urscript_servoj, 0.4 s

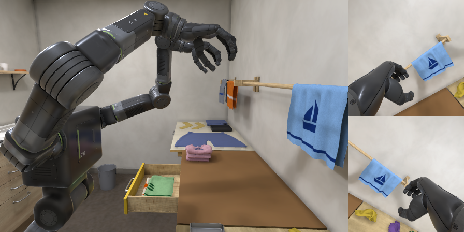R joints 132 29 -84 81 69 -80 52, 555 -129 1438, 50 0 -87, 87 0 50, 42, tips 15 18 124, 21 75 126, 4 76 125, -13 76 122, -28 78 110. L joints 107 15 -39 81 34 -103 35, 556 121 1439, 50 0 -86, -86 0 -50, 42, tips 15 -18 124, 21 -75 126, 4 -75 126, -13 -76 122, -27 -78 109. Torso joints 322. Base. Camera 458 -753 1390, -6 98 -18, 100 6 -1
servoj([2.3106, 0.5140, -1.4639, 1.4187, 1.1997, -1.3961, 0.9121]) # right
rq_move(142) # right
set_thumb([0.015, 0.018, 0.124]) # right
set_index([0.021, 0.075, 0.126]) # right
set_middle([0.004, 0.076, 0.125]) # right
set_ring([-0.013, 0.076, 0.122]) # right
set_little([-0.028, 0.078, 0.110]) # right
servoj([1.8598, 0.2681, -0.6736, 1.4150, 0.5992, -1.8010, 0.6047]) # left
rq_move(143) # left
set_thumb([0.015, -0.018, 0.124]) # left
set_index([0.021, -0.075, 0.126]) # left
set_middle([0.004, -0.075, 0.126]) # left
set_ring([-0.013, -0.076, 0.122]) # left
set_little([-0.027, -0.078, 0.109]) # left
set_torso([0.322])
set_base([0.000, 0.000, 0.0000])

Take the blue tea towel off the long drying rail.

servoj([2.3115, 0.5139, -1.4635, 1.4197, 1.2000, -1.3970, 0.9126]) # right
set_thumb([0.015, 0.018, 0.125]) # right
set_middle([0.004, 0.075, 0.125]) # right
set_ring([-0.013, 0.077, 0.122]) # right
servoj([1.8601, 0.2689, -0.6730, 1.4164, 0.5997, -1.8023, 0.6049]) # left
set_ring([-0.013, -0.077, 0.122]) # left
set_base([0.105, -0.012, 0.0033])
